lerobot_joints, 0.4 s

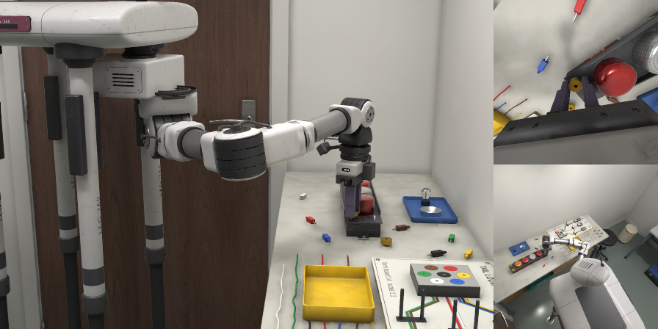R joints 49 93 -83 118 -84 95 -101, 660 74 918, 0 -1 -100, 16 99 -1, 23. Torso joints 602. Base. Camera 906 -1405 1389, -31 92 -24, 95 32 0
{"j1.pos": 49.0, "j2.pos": 93.5, "j3.pos": -82.9, "j4.pos": 118.2, "j5.pos": -83.9, "j6.pos": 95.2, "j7.pos": -101.4, "grip.pos": 21, "t1.pos": 601.9, "forward.pos": 0.0, "left.pos": 0.0, "turn_left.pos": 0.0}

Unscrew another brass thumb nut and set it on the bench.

{"j1.pos": 48.4, "j2.pos": 90.4, "j3.pos": -81.9, "j4.pos": 118.2, "j5.pos": -86.0, "j6.pos": 97.8, "j7.pos": -151.2, "grip.pos": 0, "t1.pos": 607.0, "forward.pos": -0.1, "left.pos": 0.0, "turn_left.pos": 0.0}
